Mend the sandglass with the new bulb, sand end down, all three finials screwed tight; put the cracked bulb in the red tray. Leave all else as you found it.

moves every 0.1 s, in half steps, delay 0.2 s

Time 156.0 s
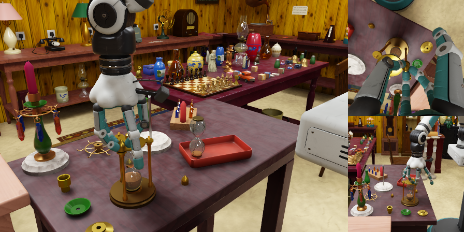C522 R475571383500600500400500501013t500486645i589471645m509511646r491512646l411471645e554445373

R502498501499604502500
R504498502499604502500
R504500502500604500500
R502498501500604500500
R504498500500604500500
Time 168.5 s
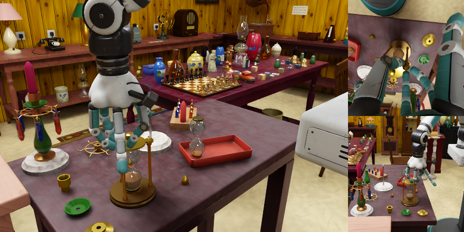C522 R475571383502600505400502492021t500481646i609465633m511515646r489515646l387463629e554445372

R502498501501398494500i502499498
R503498499498398495500
R503498499498398495500
R504498500499398493500l498499498
R504498500499398493500
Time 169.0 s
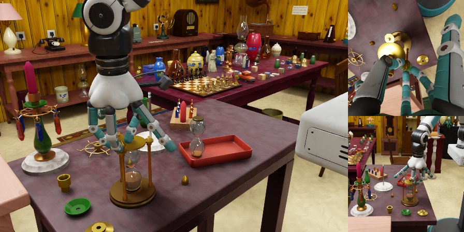C522 R475571383502600506451506413021t500481646i608465634m511515646r489515646l389464631e554445371

R503498499498400495500
R503498499498400495500
R503498499499398493500
R503498499499398493500
R502498501498398495500
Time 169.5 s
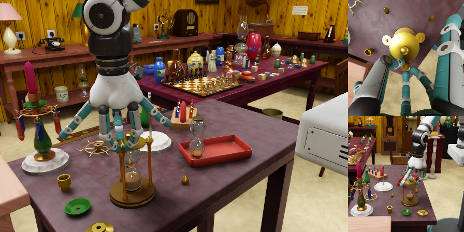C522 R475571383502600506545505411021t500481646i608465634m511515646r489515646l387463629e554445371

R504496502498398495500
R504498500498410495500
R503502499500436496500
R503506499499462497500
hold
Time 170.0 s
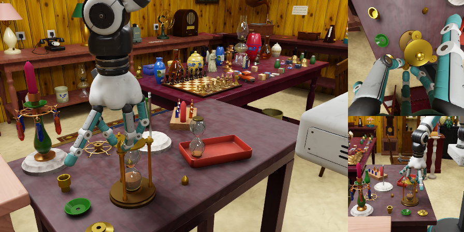C522 R475571383502600507597500474021t500481646i608465634m511515646r489515646l387463629e554445371

hold
hold
Rt500502500i505499495m499498500r501498500
Rt500504500m497497500r502496500
Rt500504500m497497500r503496500
R502498501500502500500m497496500r503496500
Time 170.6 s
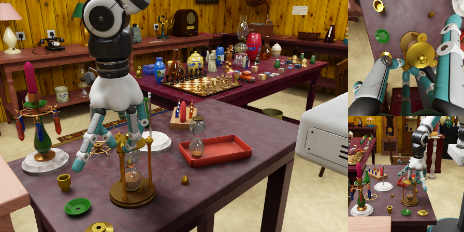C522 R475572383502600506598499481018t500483646i608465633m510514646r490514646l387463629e554446371

Rt500499500m497496500r501500500
R503498499502506501500t500504498i504498496m499497498r502497498l501500501
R503498499501524503500t500509495i501499499m496494495r505493495l503501503
R502498501500546504500t500513493i498500502m494492494r507490494l506502506
R502498501502572505500t500510495i495502504m495494495r505492495l507503507
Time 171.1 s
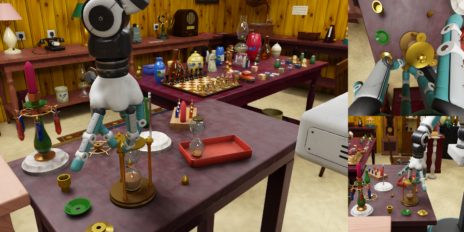C522 R475572383502600507596500472014t500485646i609465633m509512647r491512647l388463630e554446371

R503498499502592505500t500510494i494502505m494492494r506491494l507503506
R503498499501602507500t500511494i495502504m493491494r507489493l507502505
R502498501503604508500t500512493i494502504l505502504
R504498500503604508500i497501502
R503500499501604507500i498501502
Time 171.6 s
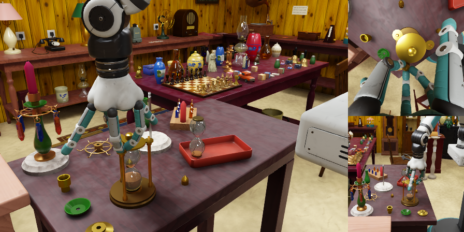C522 R475572383502600507542505409013t500486646i602467639m509512646r492512646l400468640e554446371

R502500501501604507500i496501502l500500499
R504498502502604505500i497501502
R504500500504604506500i500500499m492492494l501500500
R502500501503604508500l505501503
R504500502501602507500l507502504
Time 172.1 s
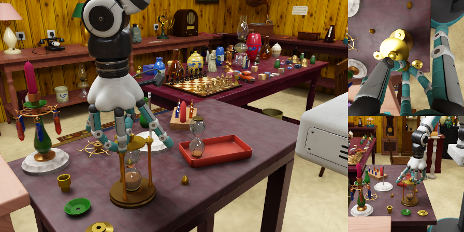C522 R475572383502600507447507416012t500486646i595469643m508511646r491512646l401468640e553446371

R504500500501602507500
R503500499503604508500
R504500502503604508500r508489493l503501501
R504500502501604507500
R503500499501604507500l503501501
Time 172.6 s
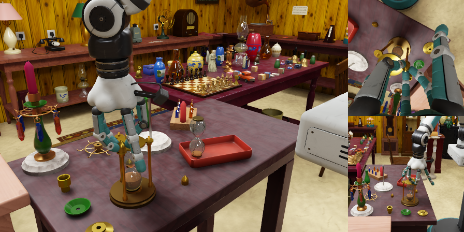C522 R475572383502600507400502498012t500486646i595469643m508512646r491512646l408470644e554445371

R503500499502604505500
R504500500501604507500
R504500502503604508500
R504500502503604508500
R503502499501604507500
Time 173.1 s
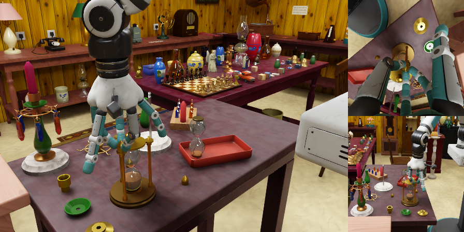C522 R475572383502600506445496583012t500486645i595469643m508512646r492512647l411471645e553446371

R503502499501604507500
R504502502504602506500
R504502502504602506500
R504502500501604507500
R504502502501604507500t500510494m493491493r508488491
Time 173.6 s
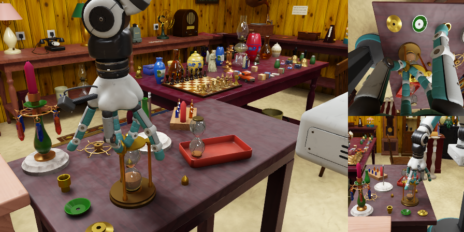C522 R475572383502600507539493592012t500487645i595469643m508512646r491512647l411471645e553446371

R504502502503604508500
R504502500504594506500
R503502499502580505500
R502502501501552503500
hold
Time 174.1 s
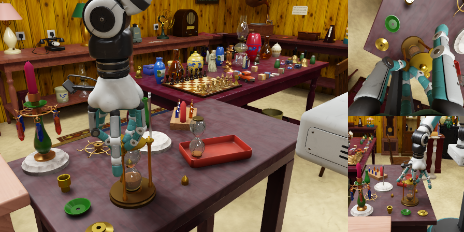C522 R475572383502600507597497525012t500486645i595469643m509511646r492512646l411471645e553446371

hold
R502498501500500500500
hold
Rt500510495m491492494
hold
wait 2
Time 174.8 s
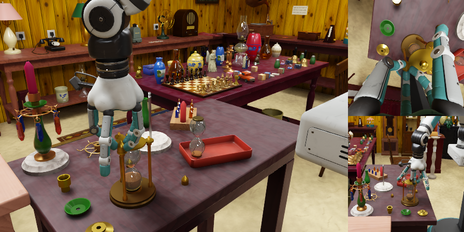C522 R475572383502600506599497516012t500486645i595469643m509512646r492512646l411471645e553446371

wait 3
R503500499t500506497i503499498m494495496r504492495
R504502500500498500500t500501499i501500500m499499499r501499499
Rt500499500m500501500r500501500
R504500500500496500500m500501500
R503496499501486498500t500499500m500501500r499500500
R503490499501470498500i499500500m501501500r499501500
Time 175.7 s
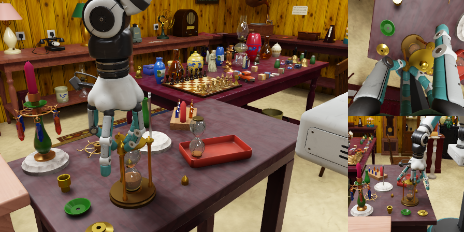C522 R475572383502600506598497519016t500485646i595469643m509513646r491514647l411471645e553446371

R503490499499440497500t500498500i503499498m501502500r498502500l496499498
R504494500498410495500m501501500l494498497
R504498502499398493500i511496493m501501500r499501500l488496493
R502498501499396493500t500499501i510497492l487496492
R503498499497396492500t500499501i512496490m501501500l488496492
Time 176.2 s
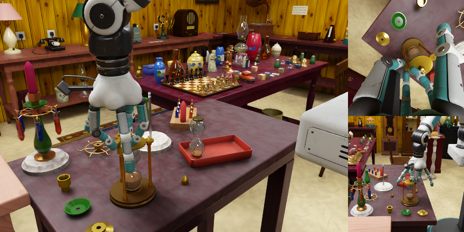C522 R475571383502600507567494574020t500483646i599468641m510514646r489515647l405469642e554445371

R503498499497396492500i509497492l490497493
R503498499499396493500t500499500l492497494
R503498499498396495500i504499497l494498495
R503498499496396494500
R502498501499400493500l498499498
